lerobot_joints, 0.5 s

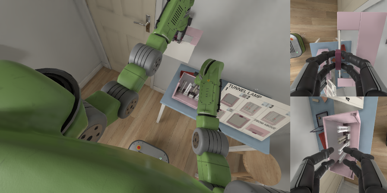R joints -13 -6 72 43 141 102 -12, 629 -112 274, 42 -5 -91, -90 12 -42, 22, tips 18 -19 146, 18 19 146, -18 19 147, -18 -19 147. L joints -9 52 40 29 130 133 -48, 725 104 468, 27 -3 -96, 95 -12 27, 8, tips 19 11 146, 18 -14 146, -18 -13 146, -18 12 146. Torso joints 781. Base. Head 24 62. Camera 94 26 888, 43 19 -88, 41 -91 0
{"right_j1.pos": -12.5, "right_j2.pos": -6.2, "right_j3.pos": 71.8, "right_j4.pos": 42.6, "right_j5.pos": 140.6, "right_j6.pos": 101.6, "right_j7.pos": -12.5, "right_grip.pos": 17, "right_thumb_x.pos": 18.4, "right_thumb_y.pos": -18.8, "right_thumb_z.pos": 146.3, "right_index_x.pos": 18.4, "right_index_y.pos": 18.9, "right_index_z.pos": 146.2, "right_middle_x.pos": -18.4, "right_middle_y.pos": 19.0, "right_middle_z.pos": 146.7, "right_ring_x.pos": -18.4, "right_ring_y.pos": -19.0, "right_ring_z.pos": 146.7, "left_j1.pos": -8.6, "left_j2.pos": 51.8, "left_j3.pos": 40.1, "left_j4.pos": 29.3, "left_j5.pos": 130.2, "left_j6.pos": 133.1, "left_j7.pos": -47.9, "left_grip.pos": 7, "left_thumb_x.pos": 18.5, "left_thumb_y.pos": 10.7, "left_thumb_z.pos": 146.2, "left_index_x.pos": 18.4, "left_index_y.pos": -13.7, "left_index_z.pos": 145.9, "left_middle_x.pos": -18.4, "left_middle_y.pos": -12.8, "left_middle_z.pos": 145.8, "left_ring_x.pos": -18.4, "left_ring_y.pos": 11.7, "left_ring_z.pos": 145.7, "t1.pos": 780.5, "forward.pos": 0.0, "left.pos": 0.0, "turn_left.pos": 0.0, "pan.pos": 24.3, "tilt.pos": 61.9}

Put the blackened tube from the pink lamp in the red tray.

{"right_j1.pos": -9.3, "right_j2.pos": 0.3, "right_j3.pos": 63.0, "right_j4.pos": 38.9, "right_j5.pos": 145.4, "right_j6.pos": 93.3, "right_j7.pos": -12.5, "right_grip.pos": 17, "right_thumb_x.pos": 18.4, "right_thumb_y.pos": -19.5, "right_thumb_z.pos": 146.7, "right_index_x.pos": 18.4, "right_index_y.pos": 19.1, "right_index_z.pos": 146.3, "right_middle_x.pos": -18.4, "right_middle_y.pos": 19.2, "right_middle_z.pos": 146.3, "right_ring_x.pos": -18.4, "right_ring_y.pos": -19.2, "right_ring_z.pos": 146.3, "left_j1.pos": -8.6, "left_j2.pos": 51.7, "left_j3.pos": 40.2, "left_j4.pos": 29.4, "left_j5.pos": 130.2, "left_j6.pos": 133.1, "left_j7.pos": -47.9, "left_grip.pos": 0, "left_thumb_x.pos": 18.5, "left_thumb_y.pos": -15.3, "left_thumb_z.pos": 131.3, "left_index_x.pos": 18.4, "left_index_y.pos": 20.4, "left_index_z.pos": 125.9, "left_middle_x.pos": -18.4, "left_middle_y.pos": 21.9, "left_middle_z.pos": 125.4, "left_ring_x.pos": -18.4, "left_ring_y.pos": -20.4, "left_ring_z.pos": 126.7, "t1.pos": 780.6, "forward.pos": 0.0, "left.pos": 0.0, "turn_left.pos": 0.0, "pan.pos": 24.3, "tilt.pos": 61.9}
